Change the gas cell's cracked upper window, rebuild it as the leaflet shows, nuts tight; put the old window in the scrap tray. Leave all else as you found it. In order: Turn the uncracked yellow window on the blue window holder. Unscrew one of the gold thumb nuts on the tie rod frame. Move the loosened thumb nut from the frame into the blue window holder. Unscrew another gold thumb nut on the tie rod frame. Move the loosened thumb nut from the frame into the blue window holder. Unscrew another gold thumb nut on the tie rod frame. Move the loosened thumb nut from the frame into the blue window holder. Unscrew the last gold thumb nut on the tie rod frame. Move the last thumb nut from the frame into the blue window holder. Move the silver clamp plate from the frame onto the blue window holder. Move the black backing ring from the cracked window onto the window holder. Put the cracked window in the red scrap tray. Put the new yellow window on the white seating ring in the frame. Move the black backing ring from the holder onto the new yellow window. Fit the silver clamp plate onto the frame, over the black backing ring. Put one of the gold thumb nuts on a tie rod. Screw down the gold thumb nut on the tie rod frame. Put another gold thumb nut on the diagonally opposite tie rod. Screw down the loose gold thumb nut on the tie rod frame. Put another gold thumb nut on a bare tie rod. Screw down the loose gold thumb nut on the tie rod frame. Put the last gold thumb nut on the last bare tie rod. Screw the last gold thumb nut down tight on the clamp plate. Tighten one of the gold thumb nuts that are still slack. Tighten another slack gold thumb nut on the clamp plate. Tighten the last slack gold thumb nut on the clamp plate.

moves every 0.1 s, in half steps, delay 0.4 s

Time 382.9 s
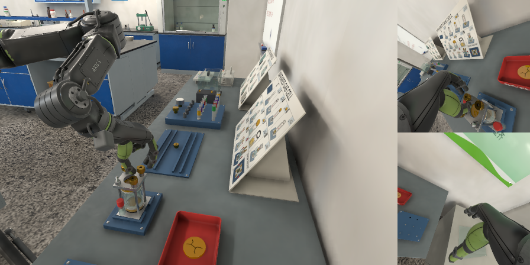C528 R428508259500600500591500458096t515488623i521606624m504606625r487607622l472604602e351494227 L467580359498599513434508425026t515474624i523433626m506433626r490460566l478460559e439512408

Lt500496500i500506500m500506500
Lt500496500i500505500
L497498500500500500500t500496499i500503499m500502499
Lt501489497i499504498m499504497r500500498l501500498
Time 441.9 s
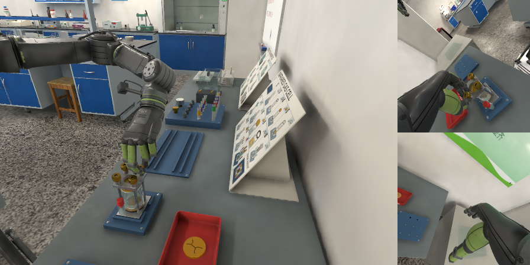C528 R428508259500600500591500458096t515488623i521606624m504606625r487607622l472604602e351494227 L468581360505599487550509586010t515465624i524438626m506443624r490458556l478458551e429528433

L499498502501596498500t499487496i498513496
L497498500503578500500t500487495i498513495e516482421
L497498500503552500500t501495498i499507498e506474444
L499498502501526498500t502503501i500499501
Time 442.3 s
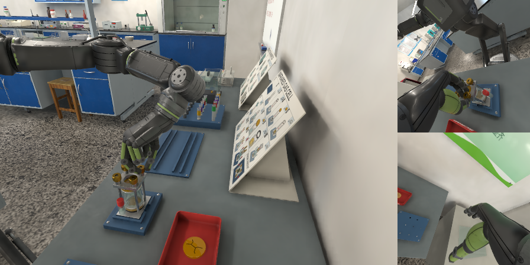C528 R428508259500600500591500458096t515488623i521606624m504606625r487607622l472604602e351494227 L468581359494599486597509524009t514465624i524438626m506444623r490457556l478458551e439527410

Lt503507502i500495501m500498500
L500498503t503508501i500494500m500496499
Lt502509501i500494499m500492500r500501502l500501501
Lt502508500i500497499m500492501r500503503l501502505
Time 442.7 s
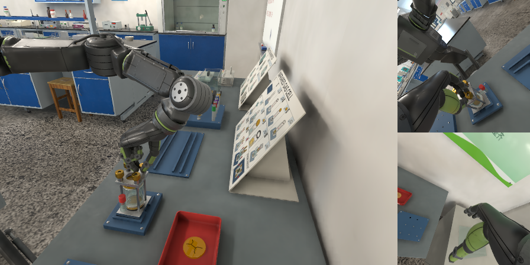C528 R428508259500600500591500458096t515488623i521606624m504606625r487607622l472604602e351494227 L467581359488599491596509475003t511460622i524440625m506444624r490457556l478458551e441524399

Lt501504501m500492502r500502506l500501504
L497492500500492500500i500501500m500496501r500501504l501502504
Re500500500 L496482502500476500500l500501504e498490514
L495478503500448500500m500501500r500500502l501501504e493490542
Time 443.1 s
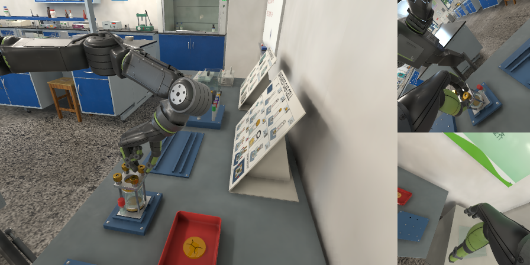C528 R428508259500600500591500458096t515488623i521606624m504606625r487607622l472604602e351494227 L468581359488599492596509473020t514470624i524432626m506438624r490458557l478459551e441524399

L488478505500418500500r500500502e483494581
L481482507498396499500r500500502e469494616
L474486509498386499500r500500502l500500501e454496632
L471490509499386502500r500500502e440502631
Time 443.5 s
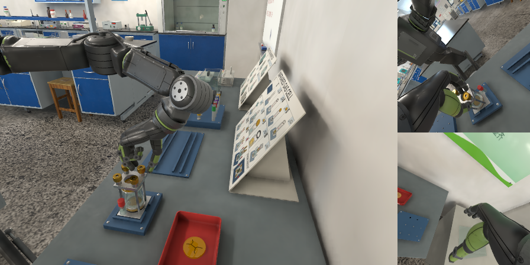C528 R428508259500600500591500458096t515488623i521606624m504606625r487607622l472604602e350494227 L468579359490599490599509486025t515473625i524433625m506433625r490460562l478461557e440522404

L471492506497384500500r500500502e427500624
L470498504497390500500e424502606
L475498502497406500500e432500579
L477498502498418499500
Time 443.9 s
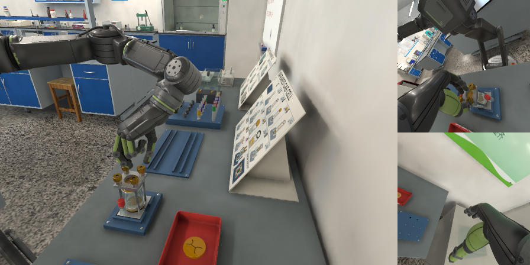C528 R428508259500600500591500458096t515488623i521606624m504606625r487607622l472604602e350494227 L464576360500599487580508559025t515473625i524433626m506433625r490460564l479461559e430521431

L482502500500424500500
L486504498498432499500
L491508498498436499500
L491508498500438500500
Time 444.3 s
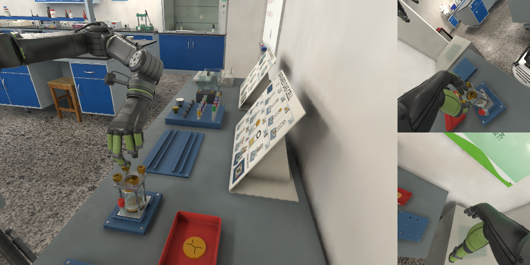C528 R428508259500600500591500458096t515488623i521606624m504606625r487607622l472604602e351494227 L460576362509599490517508598025t515473625i524433626m506433625r490460566l479461560e415522449

L494508498500436500500
L495506496500434500500
Re501500498 L498504496498434499500t500498500i500502500m500501500e524508481
L500504497498440499500t500494500i500505500m500504500
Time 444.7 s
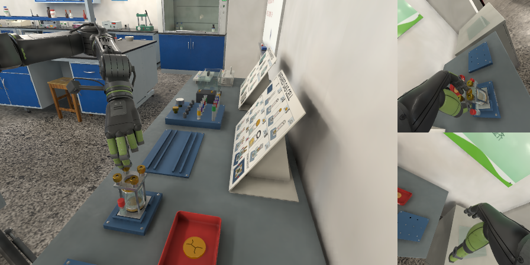C528 R428508259500600500591500458096t515488623i521606624m504606625r487607622l472604602e351494227 L458578362513599496466508594025t515473625i524433626m506433625r490460566l479461560e410523453

L500508497498450499500i500506500m500504500
L500506497498468499500t500494500i500506500m500505500
Lt500495500i500506500m500505500
Lt500499499i500501499m500505500
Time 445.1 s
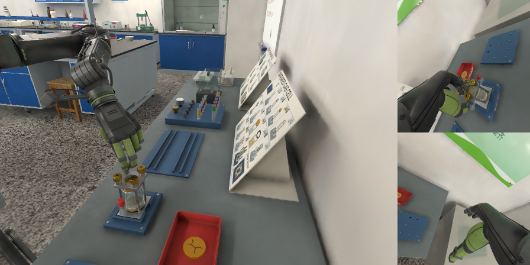C528 R428508259500600500591500458096t515488623i521606624m504606625r487607622l472604602e351494227 L457580362513599502427508567023t515472625i524434626m506434625r490460566l479461560e414524450

Lt501497499i500502499m500499500
L497500500t501490497i499506498m500502499r500500499l500500499
Lt502484495i498509497m500504497r500500497l501500497
Lt502481494i498511497m500507497
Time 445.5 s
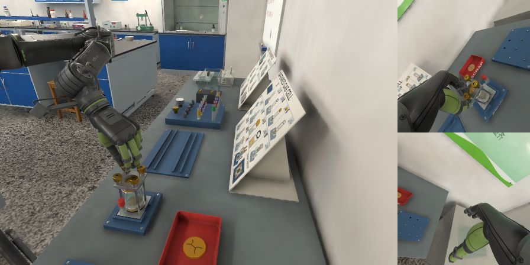C528 R428508259500600500591500458096t515488623i521606624m504606625r487607622l472604602e351494227 L457581362513599504415509552013t514468625i524439626m506440625r490460566l479461560e417524448

L497500500r500500497l501499497
Lr500500497l501499497
Lt503485495i498509497m499504498
Lt503484495i497510497m499505498r500500497l500500498
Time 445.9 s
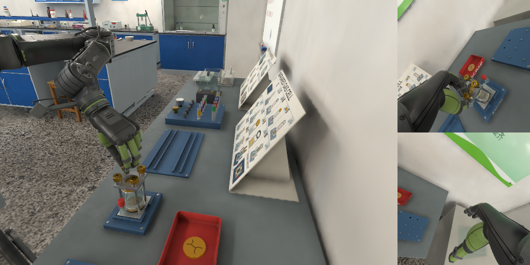C528 R428508259500600500591500458096t515488623i521606624m504606625r487607622l472604602e351494227 L457581362513599504415509552010t514466624i524440625m506441624r490460563l479461557e417524448

Lt503483494i497511496m499506497l500500498
L498500499503504500500r500499497l500500498
L497500500503526500500l500499498
L499500502500550500500
L497500503499562502500m500505498r499499499
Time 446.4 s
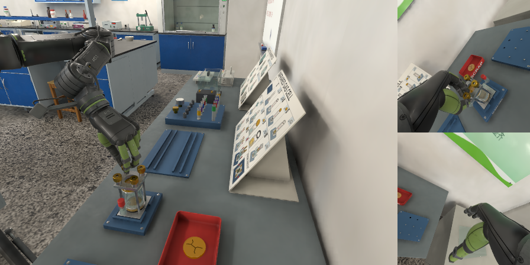C528 R428508259500600500591500458096t515488623i521606624m504606625r487607622l472604602e351494227 L457581362513599504415509552010t514465624i524440626m506441624r491460560l479460554e417524448

L497500503500564500500
L499500502500564500500r499499499l500499499
L499500502500564500500
L499500502498564499500
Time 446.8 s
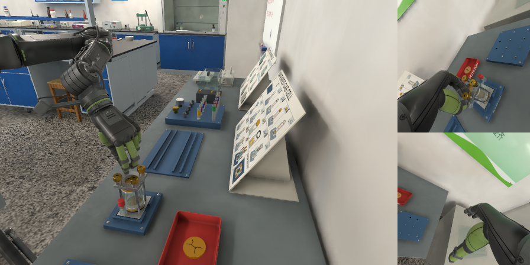C528 R428508259500600500591500458096t515488623i521606624m504606625r487607622l472604602e351494227 L457581362513599502431508572010t514465624i524440626m505442624r491459557l479459552e412524452

L499500502498564499500
L499500502500568500500
L499500502500578500500
L499498502500588500500
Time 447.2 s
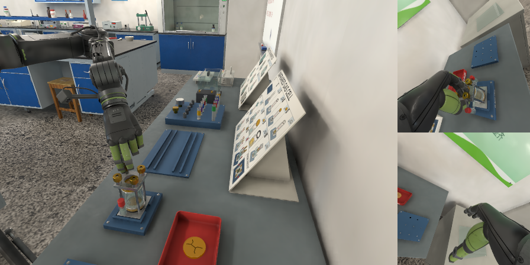C528 R428508259500600500591500458096t515488623i521606624m504606625r487607622l472604602e351494227 L457581362513599496466508594010t514465624i524439626m505441624r490458556l478459551e411524453

L500500500500598500500
L498500499500604500500e568502419
L498498499500606500500
L498498499502606501500
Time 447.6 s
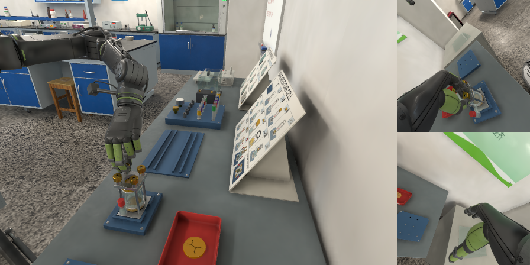C528 R428508259500600500591500458096t515488623i521606624m504606625r487607622l472604602e351494227 L458581362509599489525508597010t514465624i524439626m505441624r490458556l478458551e419525446

L498500499502606501500e553498395
L498500499501604498500t501484495i498513496m501505498r500499499
L498498499501588498500
L497500500503566500500t499488496i499510497m500503499
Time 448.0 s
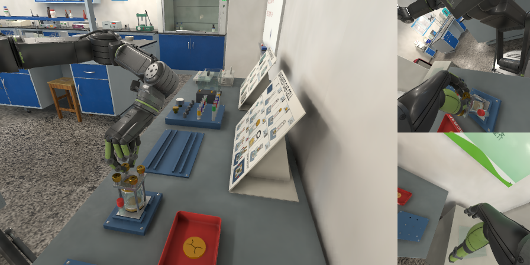C528 R428508259500600500591500458096t515488623i521606624m504606625r487607622l472604602e351494227 L458581361499599485585509552010t515465624i524439626m505441624r490458556l478458551e432526428

L497500503501538498500t499495499i499503499m499501500r500501500
L497500503501516498500t499501500i500499500m499499500
Lt499503500i500496500m500497500
L499500502500500500500t499504500i500495500m500495500
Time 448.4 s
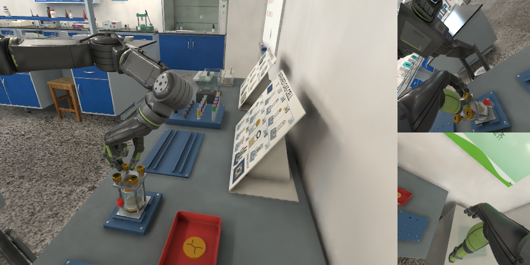C528 R428508259500600500591500458096t515488623i521606624m504606625r487607622l472604602e351494227 L458581361490599489599509490010t517466624i524439626m506442624r490457556l478458551e438526414

Lt499506499i500494499m501492500r500502503l501502502
Li500497499m501492500r500501506l500502505
Lt499503500m501497501r500501505l500501504
Lt499504501l500501503
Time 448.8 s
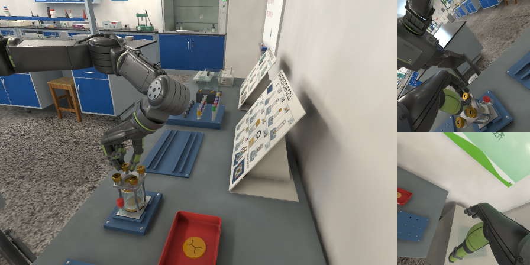C528 R428508259500600500591500458096t515488623i521606624m504606625r487607622l472604602e351494227 L458581361489599492596509473016t516469625i524437626m505440625r490458556l478458551e439526410

L498492499500490500500r500500502l500499503
L499482502500474500500r500500502
L500476500500448500500t499503500r500500502l500500503e491490535
L502476494500418500500t500501500r500500502e484490555
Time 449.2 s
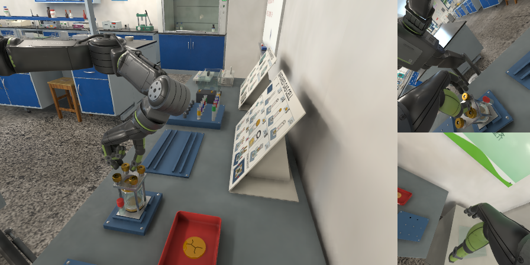C528 R428508259500600500591500458096t515488623i521606624m504606625r487607622l472604602e351494227 L457581361488599491596509473024t516471624i524433625m506432625r490460561l478460555e439526410

Re500498500 L506480487500398500500t500499500r500500502e474494570
L509488481500388500500r500500502l501500501e466500579
L511492475498386499500l501500501e459500581
L512494474498384499500e456494576
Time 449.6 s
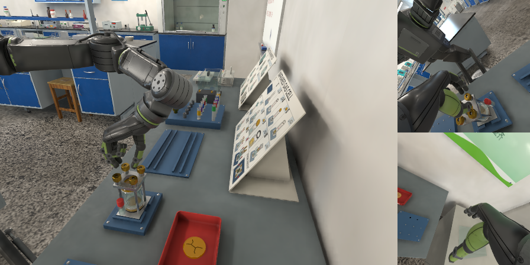C528 R428508259500600500591500458096t515488623i521606624m504606625r487607622l472604602e351494226 L458578361491599489600509501027t515475624i524433625m506433626r490460564l478460558e437524418

L511496475497392500500e459490563
L508496475497406500500e464490551
L508498478498416499500e474488533
L506502481500426497500e483484520
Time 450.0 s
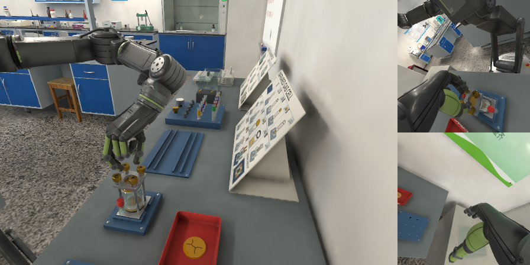C528 R428508259500600500591500458096t515488623i521606624m504606625r487607622l472604602e351494227 L461576356503599487566508575025t515473625i524433625m506433626r490460566l479461560e428523434

L500506487498434499500e489486509
L499506492498440499500
L499506492500440500500
L497506492500438500500e508512494
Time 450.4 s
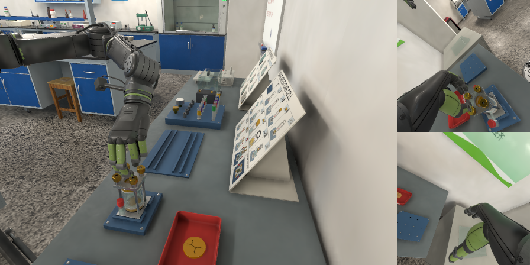C528 R428508259500600500591500458096t515488623i521606624m504606625r487607622l472604602e351494226 L465576352510599492502508600025t515473625i524433625m506433626r490460566l479461560e422520442

L497508495500436500500e513530488
L500508497500432497500e520534480
L500506497500438497500t500494500i500504500m500506500e525528471
L500506497498448499500
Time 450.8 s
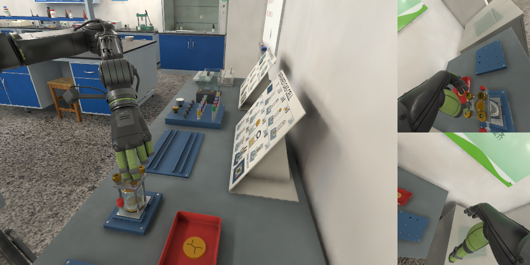C528 R428508259500600500591500458096t515488623i521606624m504606625r487607622l472604602e351494227 L465578350513599498457508590025t515473625i524433625m506433626r490460566l479461560e422520442

L497506497498466499500i500504500m500506500
L497500497501484498500t500495500i500504500m500506500
Lt501500500i500504501
L499498502500500500500i500505500m500501499
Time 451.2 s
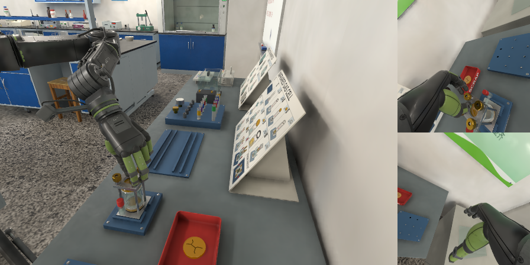C528 R428508259500600500591500458096t515488623i521606624m504606625r487607622l472604602e351494227 L465581350513599504421508561020t515471625i524435625m506436626r490460566l479461560e426526438

Lt501497499i500501500m500502499
L497500500t501489497i499502498m500505498r500500499l500500499
L497500500500514500500t501486496i499504498m500506498r500500497l500500497
L497498500500538500500t501486496i499505498m500506497l501500497
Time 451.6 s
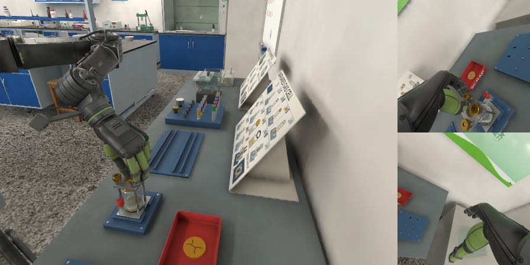C528 R428508259500600500591500458096t515488623i521606624m504606625r487607622l472604602e351494227 L465581350513599505415509551014t515469625i524439626m506441626r490460566l479461560e427526436

L497498503502556501500i499506498m499506497r500500497
L497500503500562500500r500500497l501499498e481488526
L497500503500564500500t500487496i499507498m500507497l500500498
L499498502500564500500t500485495i498509497m500508497r500500497l500500498
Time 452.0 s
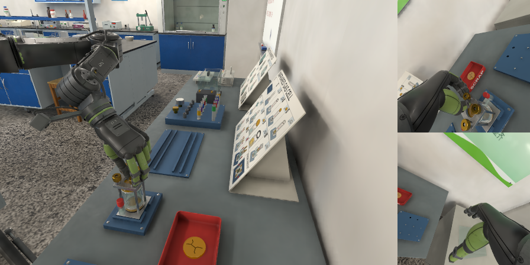C528 R428508259500600500591500458096t515488623i521606624m504606625r487607622l472604602e351494227 L465581350513599504419508558011t515467624i524439625m506442626r490460564l479461558e425526439

L499498502500562500500t500484494i498510497m500509496r500500497l500500498
L497498503500562500500l500499498
L499498502500562500500r500499498l500499498e510518488
Re503506503 L499498502500572500500t500484495r500499498l500499498e521538473
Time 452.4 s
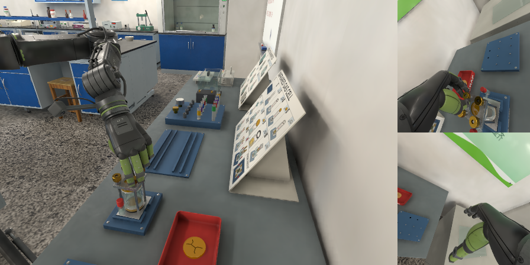C528 R428508259500600500591500458096t515488623i521606624m504606625r487607622l472604602e350493226 L465581350513599499449508586010t515466624i524439625m506442625r490460561l479460556e422524442

L499498502498582499500
L499498502497592500500
L500500500500600500500r499499499l500499499
L498500499500604500500t499487496i498509497m500507497
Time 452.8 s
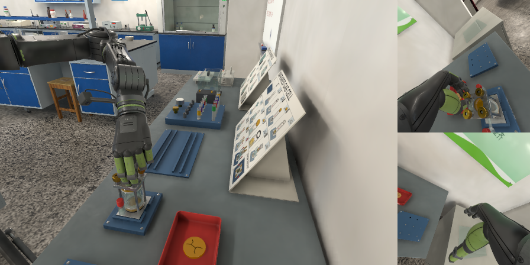C528 R428508259500600500591500458096t515488623i521606624m504606625r487607622l472604602e351494227 L466581350511599492500508600009t516465624i524439625m506443625r490460558l478459553e424528440

L497498500500606500500t499489496r500498499e547502387
L497498500501608498500t498487496
L499500502503606497500t498485495i499510497m500508497e531490379
L497500500503598500500t497483494
